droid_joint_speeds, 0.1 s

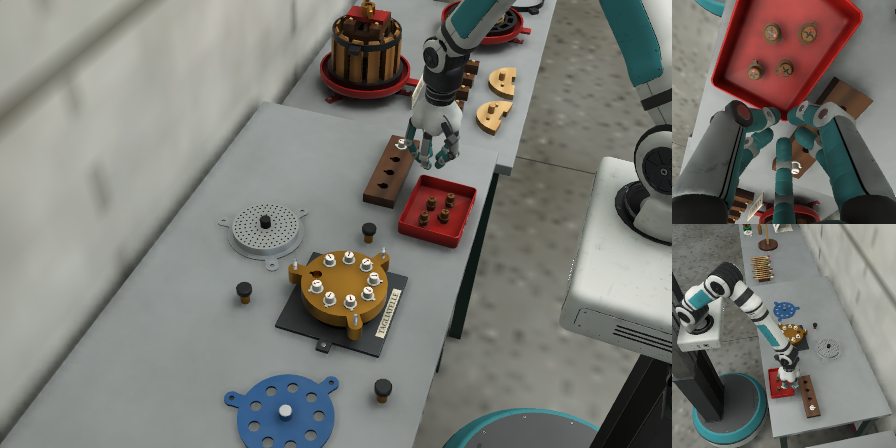R joints 33 39 110 0 31 -11, 478 -266 109, 0 0 -100, 93 -37 0, 24, tips 0 -20 147, 19 -6 147, 12 16 146, -12 16 146, -19 -6 147. Torso joints 833. Base. Camera 230 870 1010, 27 -67 -69, -92 -39 2

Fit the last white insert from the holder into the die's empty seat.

[0.12, 0.44, -0.90, 0.00, 0.46, -0.13, 0.85, 0.000, 0.000, 0.000, 0.000, 0.000, 0.000, 0.000, 0.000, 0.000, 0.000, 0.000, 0.000, 0.000, 0.000, 0.000, 0.000, 0.000, 0.000, 0.00]
